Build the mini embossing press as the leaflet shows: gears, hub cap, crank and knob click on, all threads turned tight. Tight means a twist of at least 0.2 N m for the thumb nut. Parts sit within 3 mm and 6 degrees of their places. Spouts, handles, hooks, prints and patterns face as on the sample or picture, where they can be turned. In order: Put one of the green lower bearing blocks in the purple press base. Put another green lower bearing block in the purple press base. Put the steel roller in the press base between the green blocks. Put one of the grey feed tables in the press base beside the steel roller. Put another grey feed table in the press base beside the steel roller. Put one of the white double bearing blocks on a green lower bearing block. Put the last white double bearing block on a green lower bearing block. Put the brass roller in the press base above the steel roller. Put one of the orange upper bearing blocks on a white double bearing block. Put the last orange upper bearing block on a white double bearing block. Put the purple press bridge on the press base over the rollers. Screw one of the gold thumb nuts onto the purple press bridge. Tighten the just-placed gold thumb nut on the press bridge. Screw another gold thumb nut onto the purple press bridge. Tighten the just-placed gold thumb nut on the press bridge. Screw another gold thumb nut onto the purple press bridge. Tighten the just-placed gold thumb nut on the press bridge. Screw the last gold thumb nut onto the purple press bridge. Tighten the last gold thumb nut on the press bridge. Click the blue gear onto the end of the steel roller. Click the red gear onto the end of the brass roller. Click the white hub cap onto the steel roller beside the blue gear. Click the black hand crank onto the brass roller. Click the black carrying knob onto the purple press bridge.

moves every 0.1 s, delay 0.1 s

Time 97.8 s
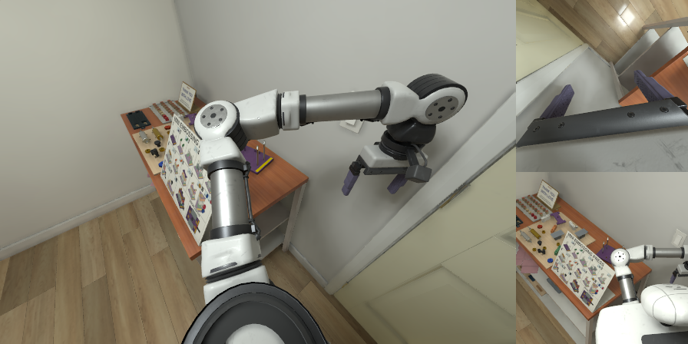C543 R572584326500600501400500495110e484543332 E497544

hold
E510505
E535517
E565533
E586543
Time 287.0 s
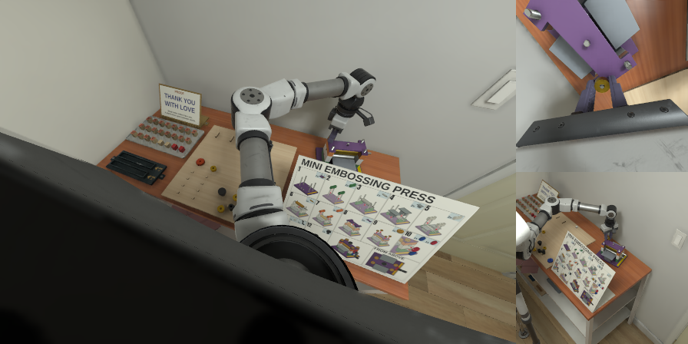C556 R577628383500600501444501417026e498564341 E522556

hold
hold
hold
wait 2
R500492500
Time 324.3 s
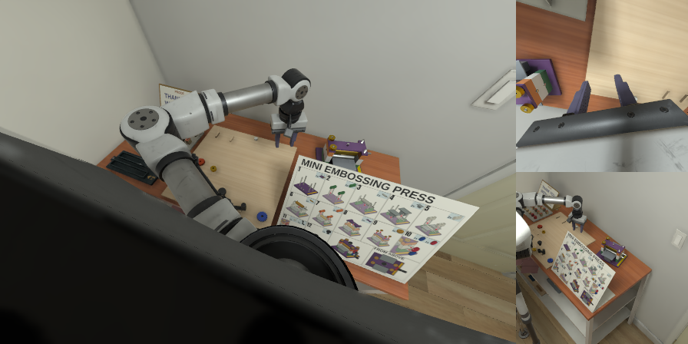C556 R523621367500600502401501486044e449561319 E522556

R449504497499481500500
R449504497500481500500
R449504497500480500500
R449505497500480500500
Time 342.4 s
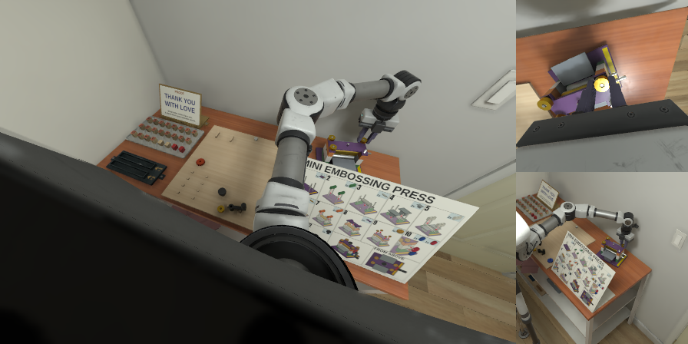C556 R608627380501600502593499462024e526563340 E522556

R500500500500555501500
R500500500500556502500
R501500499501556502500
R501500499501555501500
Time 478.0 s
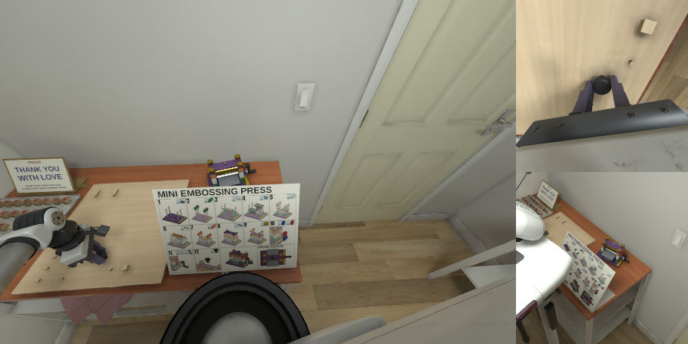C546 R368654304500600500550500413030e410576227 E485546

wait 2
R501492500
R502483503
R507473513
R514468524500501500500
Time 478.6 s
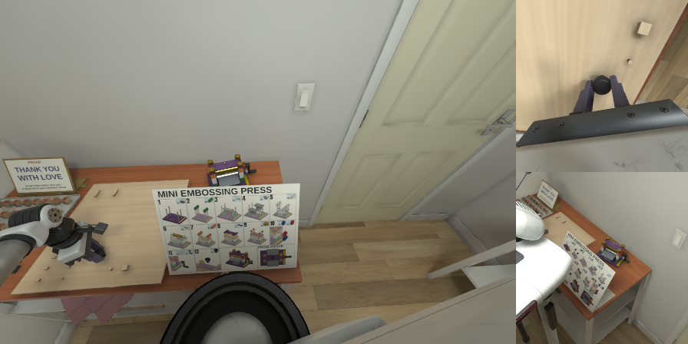C546 R369650305500600500550500413030e410574227 E485546

R521465532500502500500
R525467536500502500500
R529470539500502500500e497488524
R531475540500502500500
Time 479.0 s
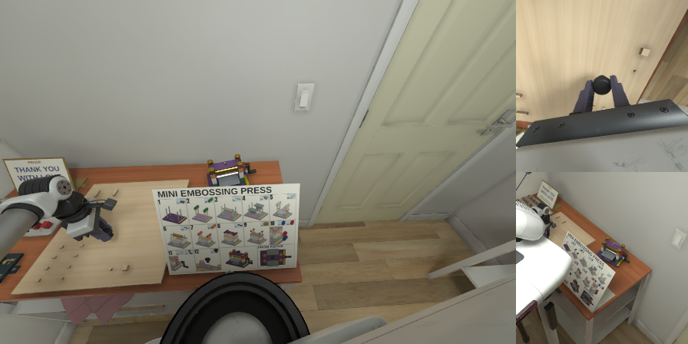C546 R378636319500600500548500412030e409567234 E485546

R533480541500503499500
R535484542500503499500
R536488542500503500500
R537491542
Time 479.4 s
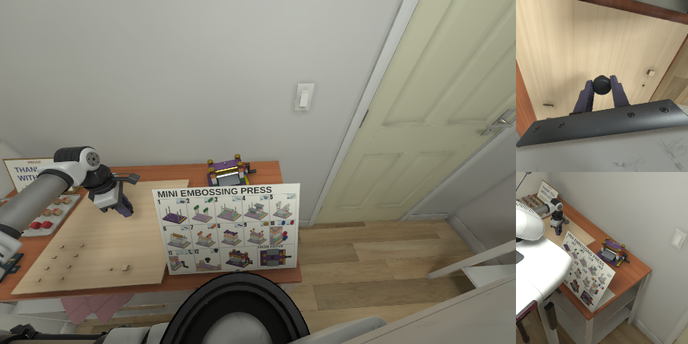C546 R392628336500600500545500411030e408563246 E485546

R538492541500502500500
R539493540500503500500
R540493540501503500500
R540494539501503500500
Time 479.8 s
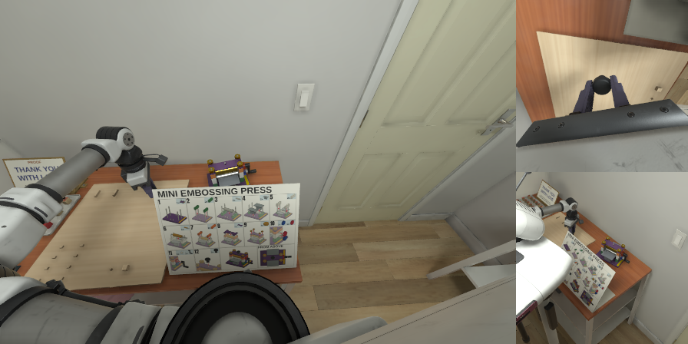C546 R408625353500600500541500409030e409561261 E485546

R541495538500503500500
R543495537500503500500
R544495536500502500500
R544496535501502500500
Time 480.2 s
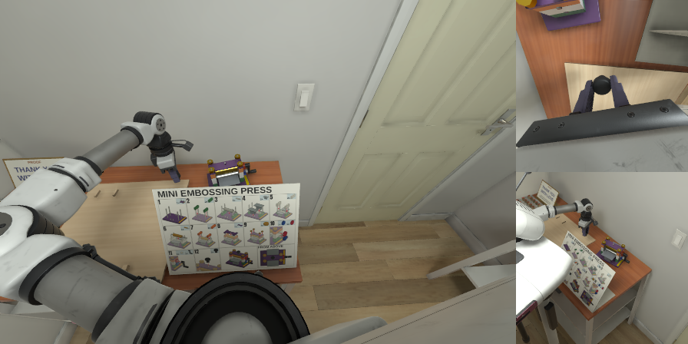C546 R425622369500600500538500407030e413560278 E485546

R545497534501503500500
R545498533500503500500
R546498533500503500500
R546499532
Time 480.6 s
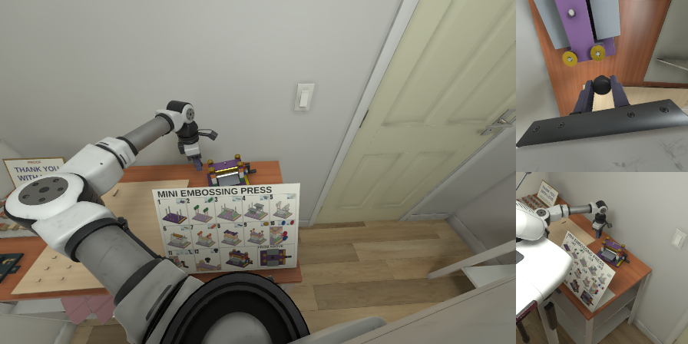C546 R443621383500600500534500406030e420560294 E485546

R544500529501502500500
R540501524500502500500
R530503515500502500500
R520505506
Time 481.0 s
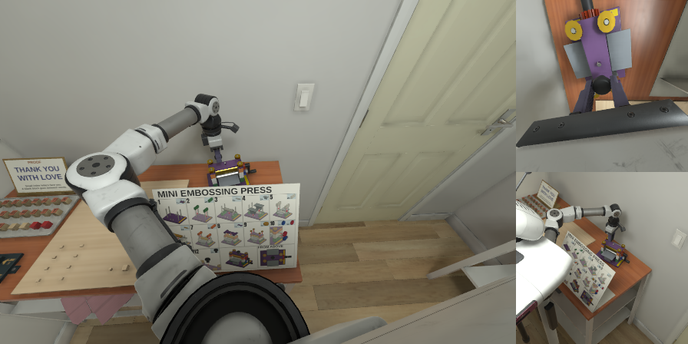C546 R461621394500600500532500405030e430560308 E485546

R510503501
R504501500
hold
hold
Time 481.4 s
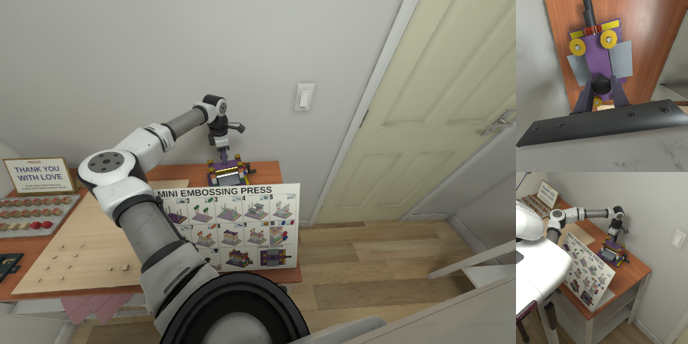C546 R465622395500600500531500405030e432561311 E485546

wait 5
R500504500501501500500
R500507500
R500507500
R500506500500500499500
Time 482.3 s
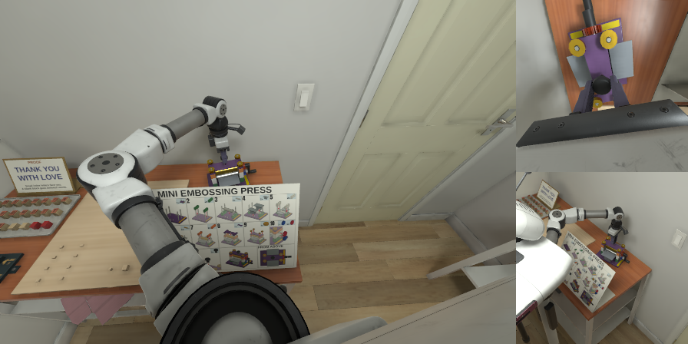C546 R465624395500600501530501405030e432562311 E485546

R500506500
R500507500
R500505500
hold
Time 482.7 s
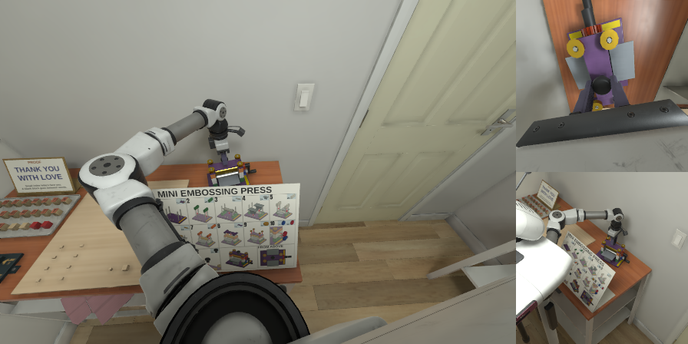C546 R465626395501600501530501405030e432563311 E485546

hold
R500503500
R500507499
R500510499499500500500
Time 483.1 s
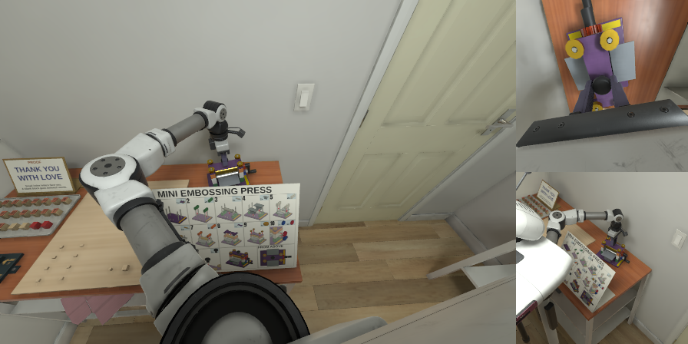C546 R465628395501600501530501405030e432564311 E485546

R500512498
R500516497
R500519496498500500500
R501519496
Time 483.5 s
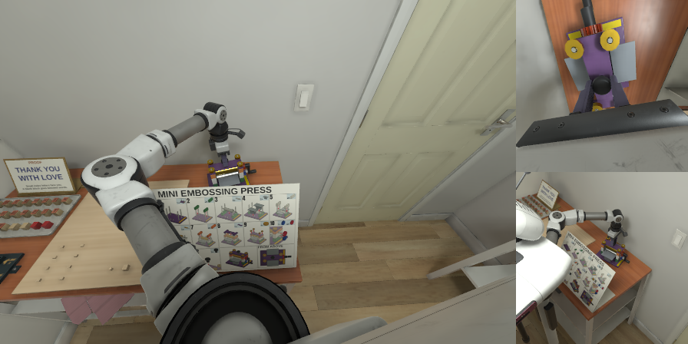C546 R464628395501600502530501405030e432565311 E485546

hold
hold
R500513497
R500507498498500500500
R500502499499500500500
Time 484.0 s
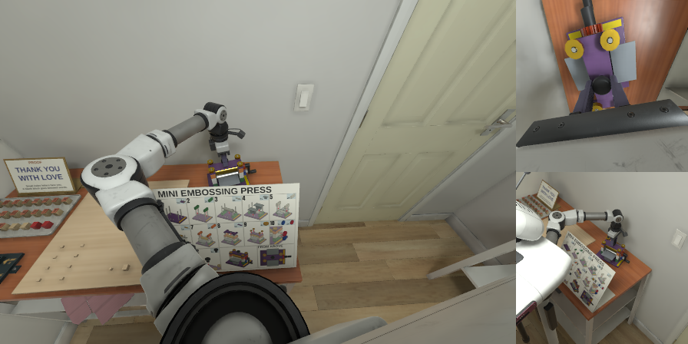C546 R464628395501600502530501405030e432564311 E485546

R500498500
R500497500
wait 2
R500498500
R500499500
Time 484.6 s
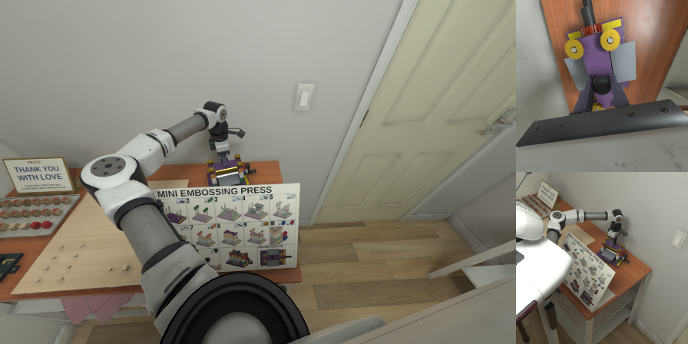C546 R465628395501600501530501405030e432564311 E485546

hold
R500499500500500500511
hold
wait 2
R500501499
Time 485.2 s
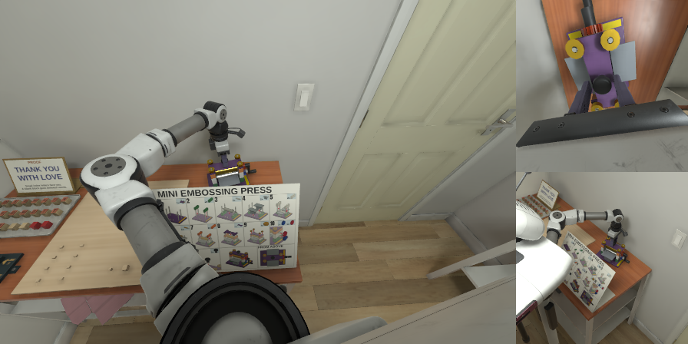C546 R465628395501600501530501405041e432564311 E485546

hold
hold
hold
R500494500
R500486500500500500529
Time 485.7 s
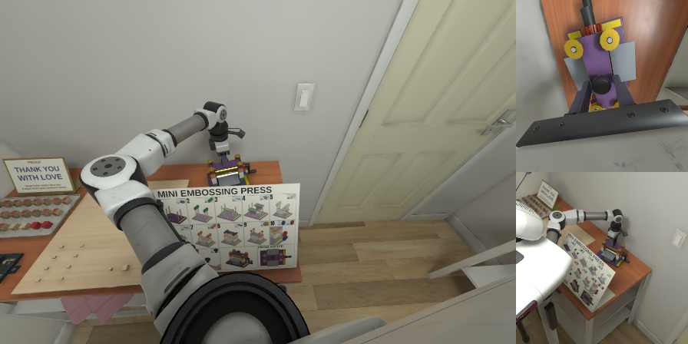C546 R465628395501600501530501405041e432564311 E485546

R500477499
R501472497
R502466491
R504463485
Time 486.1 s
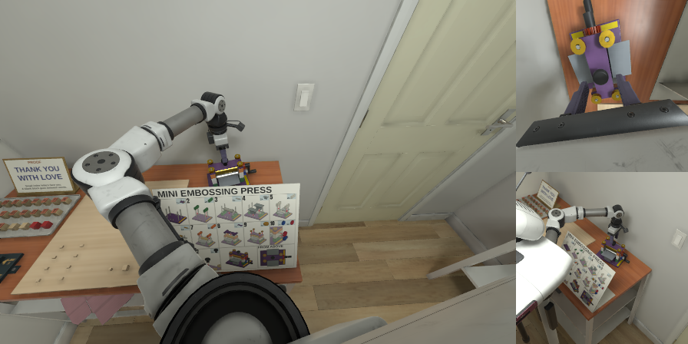C546 R465618394501600501530501405057e432560310 E485546

R505463482
R504467482
R503475486
R502484491
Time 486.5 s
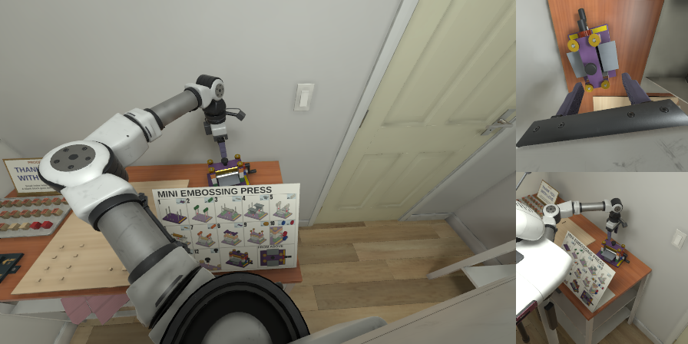C546 R466604387500600501530501405070e430552305 E485546

R501493496
R500498499
hold
R500500500
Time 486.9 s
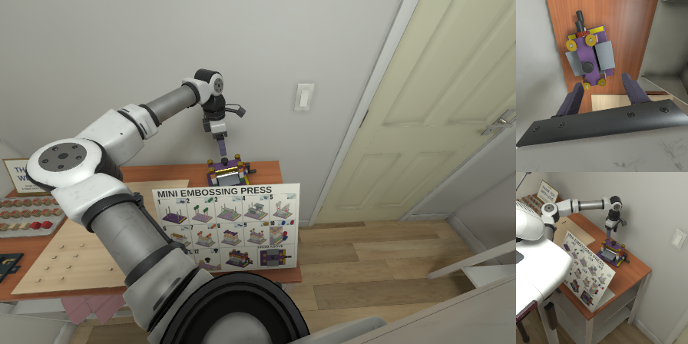C546 R467601385500600501530501405070e429549303 E485546

hold
hold
hold
hold
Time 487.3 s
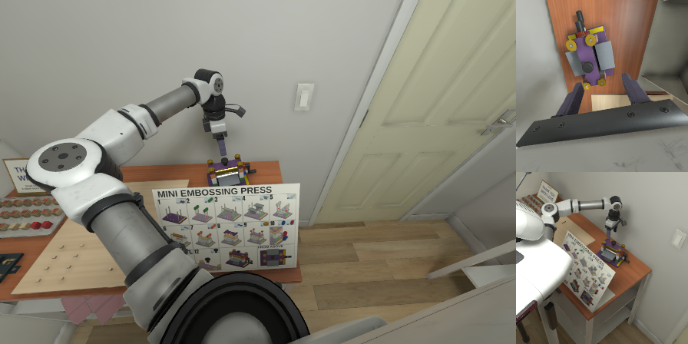C546 R467601385500600501530501405070e429549303 E485546

hold
hold
hold
hold
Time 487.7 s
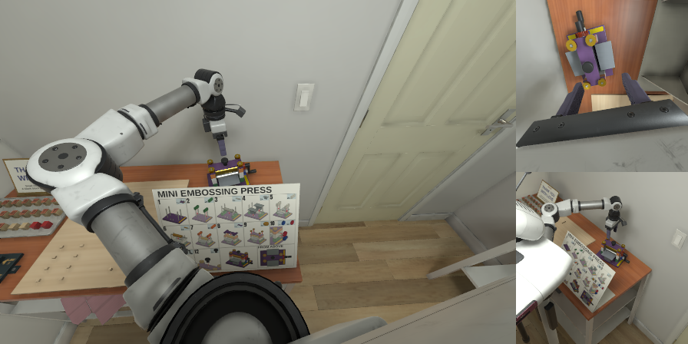C546 R467601385500600501530501405070e429549303 E485546

done
